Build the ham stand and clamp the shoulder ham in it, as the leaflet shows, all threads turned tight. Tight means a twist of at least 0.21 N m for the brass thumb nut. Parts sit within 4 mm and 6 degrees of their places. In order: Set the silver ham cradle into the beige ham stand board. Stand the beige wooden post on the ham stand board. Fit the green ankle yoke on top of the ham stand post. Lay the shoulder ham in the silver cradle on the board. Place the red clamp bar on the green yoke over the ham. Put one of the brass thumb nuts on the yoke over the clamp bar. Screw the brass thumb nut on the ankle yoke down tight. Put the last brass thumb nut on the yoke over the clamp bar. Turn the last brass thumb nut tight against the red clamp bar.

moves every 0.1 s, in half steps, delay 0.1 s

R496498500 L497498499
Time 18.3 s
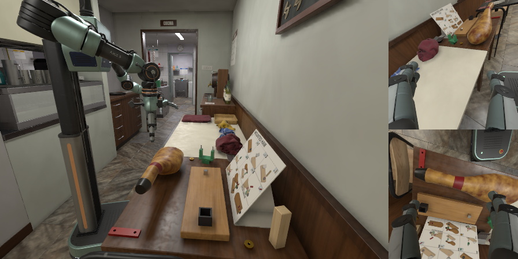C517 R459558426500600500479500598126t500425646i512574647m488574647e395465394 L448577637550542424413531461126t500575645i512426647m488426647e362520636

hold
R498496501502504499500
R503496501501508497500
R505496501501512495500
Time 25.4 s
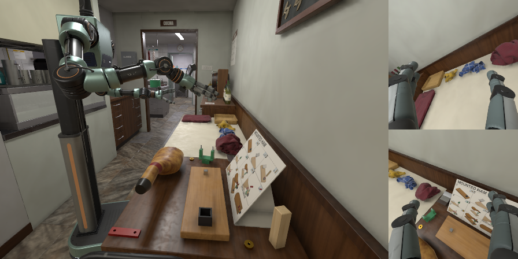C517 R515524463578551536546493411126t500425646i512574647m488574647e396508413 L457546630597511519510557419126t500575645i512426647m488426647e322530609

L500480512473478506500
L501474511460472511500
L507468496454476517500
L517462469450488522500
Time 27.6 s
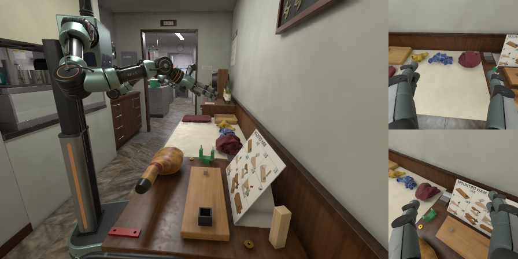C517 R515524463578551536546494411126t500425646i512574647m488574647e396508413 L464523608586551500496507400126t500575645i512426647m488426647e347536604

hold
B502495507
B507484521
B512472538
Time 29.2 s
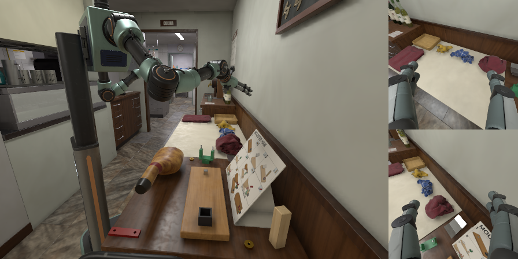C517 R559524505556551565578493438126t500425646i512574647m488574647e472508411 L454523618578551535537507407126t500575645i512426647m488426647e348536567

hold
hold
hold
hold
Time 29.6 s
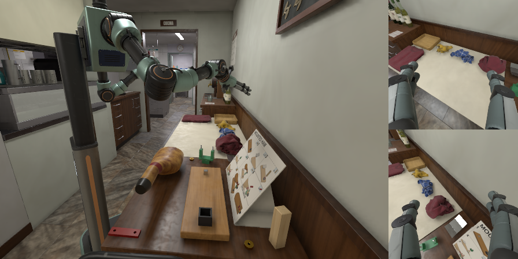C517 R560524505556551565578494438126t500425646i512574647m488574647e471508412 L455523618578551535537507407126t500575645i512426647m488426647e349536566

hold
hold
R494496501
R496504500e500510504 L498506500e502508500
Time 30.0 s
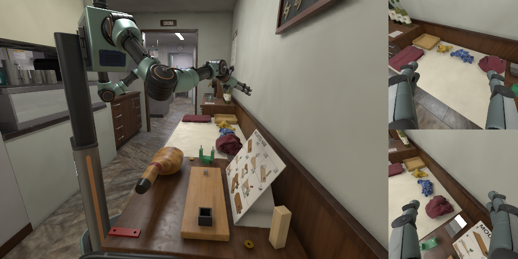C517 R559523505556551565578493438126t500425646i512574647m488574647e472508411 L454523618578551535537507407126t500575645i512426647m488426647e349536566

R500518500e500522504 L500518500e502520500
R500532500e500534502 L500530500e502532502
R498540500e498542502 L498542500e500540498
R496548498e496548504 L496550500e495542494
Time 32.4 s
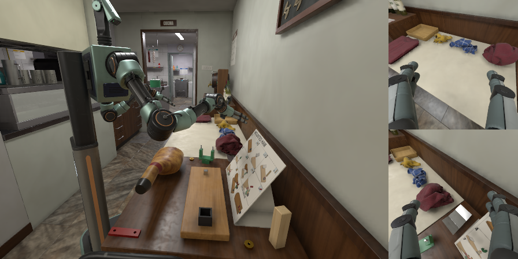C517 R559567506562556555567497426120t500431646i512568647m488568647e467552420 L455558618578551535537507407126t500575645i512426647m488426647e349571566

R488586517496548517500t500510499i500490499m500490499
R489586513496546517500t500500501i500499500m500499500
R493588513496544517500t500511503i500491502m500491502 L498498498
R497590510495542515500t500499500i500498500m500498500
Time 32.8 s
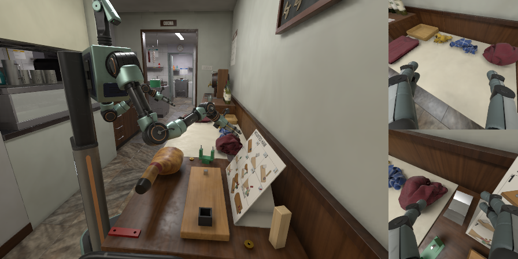C517 R558587509569566530538502408104t500438647i512560647m488560647e456566443 L454558618578551535537507407126t500575645i512426647m488426647e349571566

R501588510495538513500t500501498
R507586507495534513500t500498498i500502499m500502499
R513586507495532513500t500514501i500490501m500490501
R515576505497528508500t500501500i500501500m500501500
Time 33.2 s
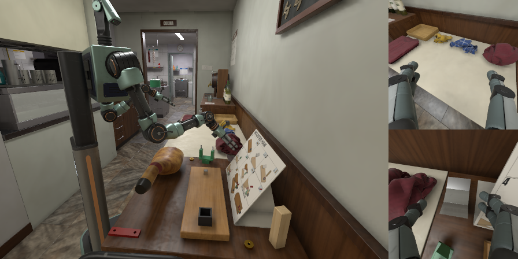C517 R559607511567573509512501401097t500442646i512556647m488556647e454568460 L454558618578551535537507407126t500575645i512426647m488426647e349571566

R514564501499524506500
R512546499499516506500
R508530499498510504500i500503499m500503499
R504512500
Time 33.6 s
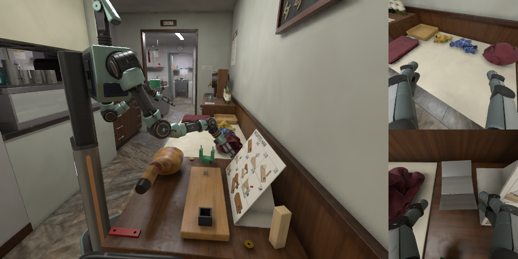C517 R562618511565576499499500400099t500441646i512558647m488558647e458565467 L454558618578551535537507407126t500575645i512426647m488426647e349571566

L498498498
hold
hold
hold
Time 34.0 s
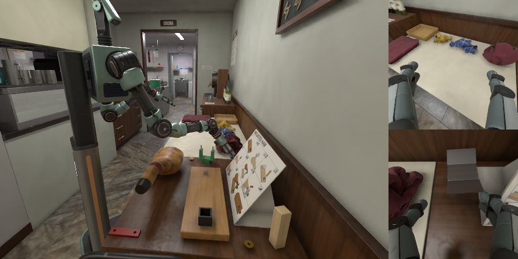C517 R562619511565576499498500400100t500441646i512558647m488558647e458565468 L454558618578551535537507407126t500575645i512426647m488426647e349571566

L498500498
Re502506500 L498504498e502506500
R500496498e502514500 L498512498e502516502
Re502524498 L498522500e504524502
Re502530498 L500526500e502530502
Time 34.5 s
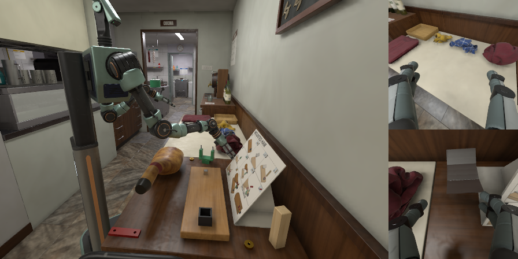C517 R562619511565576499498500400100t500441646i512558647m488558647e459568467 L454561618578551535537507407126t500575645i512426647m488426647e349574566

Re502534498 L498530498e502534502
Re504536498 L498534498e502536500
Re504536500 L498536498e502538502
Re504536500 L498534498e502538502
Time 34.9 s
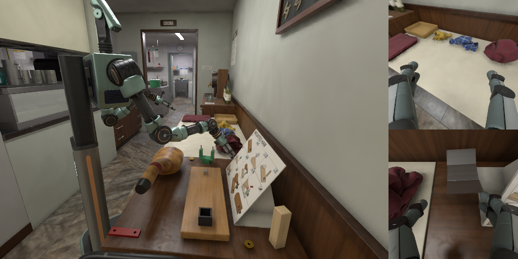C517 R562619511565576499498500400100t500441646i512558647m488558647e459576466 L454568618578551535537507407126t500575645i512426647m488426647e349582566

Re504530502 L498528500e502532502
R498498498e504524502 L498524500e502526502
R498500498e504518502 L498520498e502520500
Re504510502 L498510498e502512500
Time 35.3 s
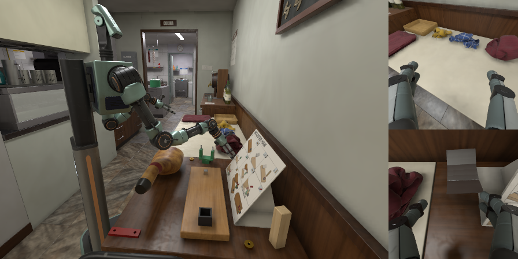C517 R562619511564576499498500400100t500441646i512558647m488558647e459582466 L454575618578551535537507407126t500575645i512426647m488426647e349588566

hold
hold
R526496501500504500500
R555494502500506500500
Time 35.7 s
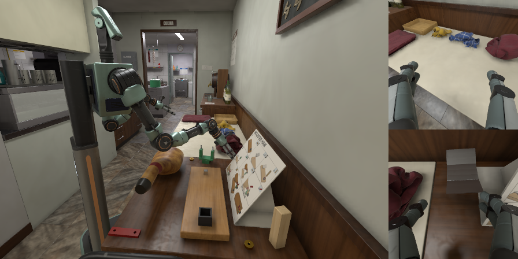C517 R563619511564577499498500400100t500441646i512558647m488558647e461581467 L454576618578551535537507407126t500575645i512426647m488426647e349588566

R564496501
R562500498500504500500t500497500i500503500m500503500
R555504490
R549508485 L498498498
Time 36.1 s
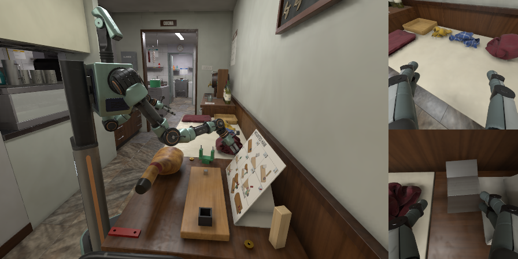C517 R577619511564577496494500400102t500440646i512559647m488559647e472574471 L455576618578551535537507407126t500575645i512426647m488426647e349588566

R538512478
R528512477
R520516476
R514520480
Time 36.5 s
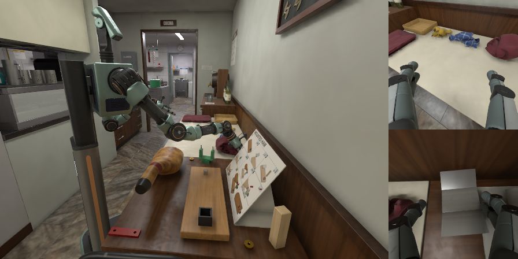C517 R585622506564577496494500400105t500438646i512561647m488561647e478570471 L455576618578551535537507407126t500575645i512426647m488426647e349588566

R509524485
R507524489t500502500
R507524493t500506501i500497501m500497501
R506522497t500505500i500497500m500497500
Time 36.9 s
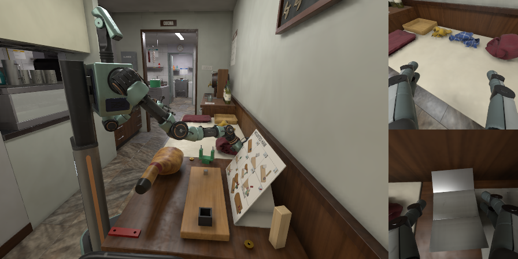C517 R588628503564577496494500400105t500439646i512561647m488561647e480568471 L454576618578551535537507407126t500575645i512426647m488426647e349588566

R502514500t500511500i500489500m500489500
R498506500i500489499m500489499
Ri500489500m500489500
Rt500504500i500501500m500488500
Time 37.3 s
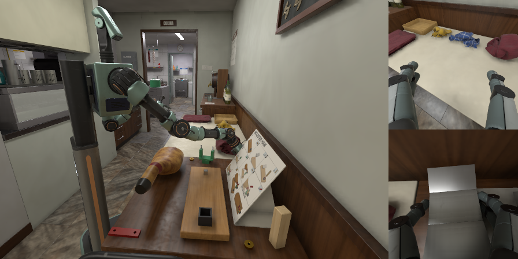C517 R588631503564576496494500400085t500449646i512552646m488550646e481567472 L455576618578551535537507407126t500575645i512426647m488426647e349588566

Rt500495500i500498500m500499500
Rt500500501i500493500m500498500
Rt500506500i500488500m500496500
Rt500509500m500494500
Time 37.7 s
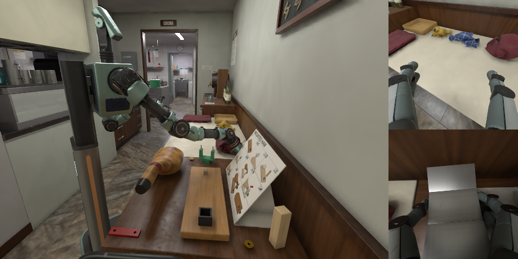C517 R588631503564576496494500400084t500447646i512551646m488546647e481567472 L455576618578551535537507407126t500575645i512426647m488426647e349588566

Rt500513499i500485500m500490499
Rt500513499m500491499
Ri500484500
Rm500494500
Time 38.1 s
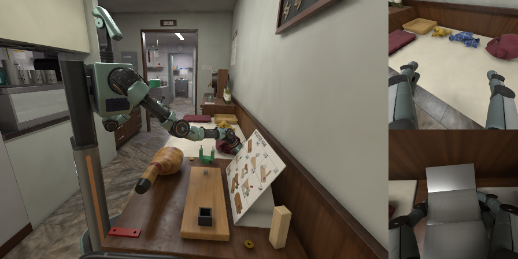C517 R588631503564576496494500400079t500449645i512549646m488541646e481567472 L455576618578551535537507407126t500575645i512426647m488426647e349588566

R500494498
hold
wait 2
R494476505
R491456511
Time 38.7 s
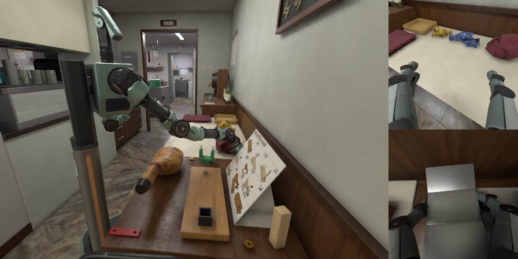C517 R588631503564577496494500400079t500449645i512549647m488541646e480567472 L455576618578551535537507407126t500575645i512426647m488426647e349588566

R489446525
R482444538
R468442539
R457442533
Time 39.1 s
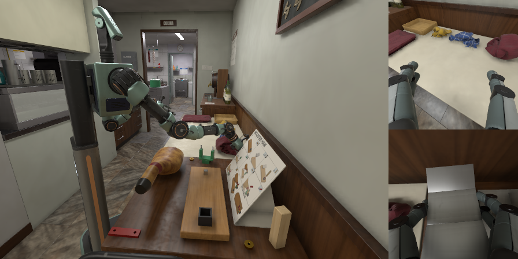C517 R586620510564576496494500400079t500449645i512549647m488541646e477570473 L455576618578551535537507407126t500575645i512426647m488426647e349588566

R451440529
R452434527
R464420522
R473408515500502500500
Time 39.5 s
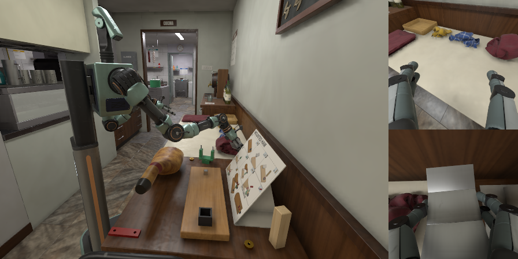C517 R576608516564577496494500400079t500449645i512549647m488541646e472573475 L455576618578551535537507407126t500575645i512426647m488426647e349588566

R471406495
R457412472
R447418455500502500500
R444424447
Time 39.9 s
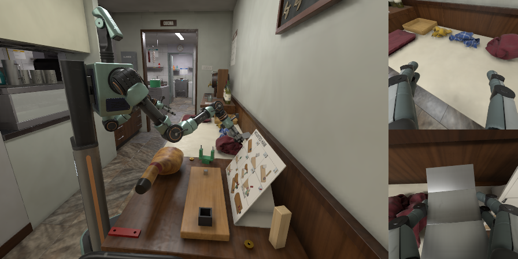C517 R569589513564576496493500400079t500449645i512549647m488541646e470575472 L455576618578551535537507407126t500575645i512426647m488426647e349588566

R440434444500502500500
R435444438500504502500
R431456435
R428464429
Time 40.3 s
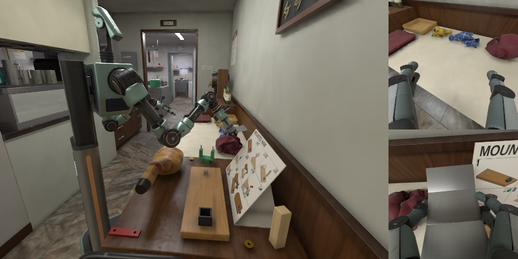C517 R555576501564577495491500400079t500449645i512549647m488541646e468578460 L455576618578551535537507407126t500575645i512426647m488426647e349588566

R428480429500502500500
R426496427500504500500
R428516429
R433532434
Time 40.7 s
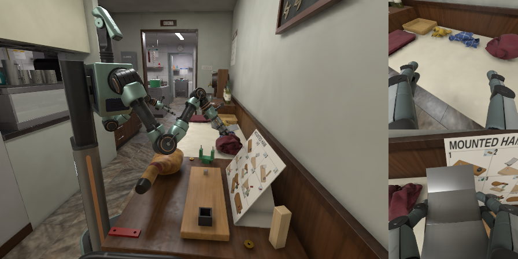C517 R540574486564576494490501401079t500449645i512549647m488541646e465578435 L455576618578551535537507407126t500575645i512426647m488426647e349588566

R438550442
R442564448500502502500
R447574455
R456578464
